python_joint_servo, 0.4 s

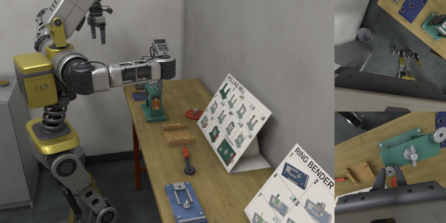R joints 91 15 -91 80 -89 89 -88, 482 -24 167, 1 1 -100, 44 90 1, 26. L joints 126 75 -95 113 -69 113 -138, 338 342 342, 0 0 -100, 0 -100 0, 110. Torso joints 442. Base. Camera -307 -1277 815, 49 74 -46, 83 -55 1
right.servo_j([1.583, 0.259, -1.591, 1.399, -1.558, 1.550, -1.541])
right.gripper.move(0.026)
left.servo_j([2.194, 1.300, -1.661, 1.964, -1.202, 1.972, -2.409])
left.gripper.move(0.110)
torso.move(0.442)
base.move(0.000, 0.000, 0.000)

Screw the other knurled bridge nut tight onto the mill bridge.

right.servo_j([1.579, 0.262, -1.587, 1.401, -1.558, 1.547, -0.634])
right.gripper.move(0.023)
left.servo_j([2.195, 1.300, -1.660, 1.962, -1.202, 1.973, -2.409])
